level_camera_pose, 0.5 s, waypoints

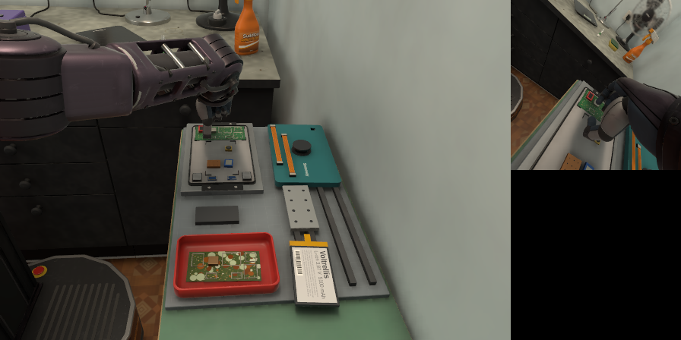R -74 383 610, -3 100 2, -9 -2 100, 15, tips 14 20 91, 14 59 92, 6 36 62, -8 35 55, -18 34 48. Base. Camera 1317, 3 61 79, 100 -5 0
R481596402497600502491498600015t500500500i500500500m500500500r500500500l500500500 B500500500

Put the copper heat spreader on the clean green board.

R487596386500600499491501600015r500499501l501499502
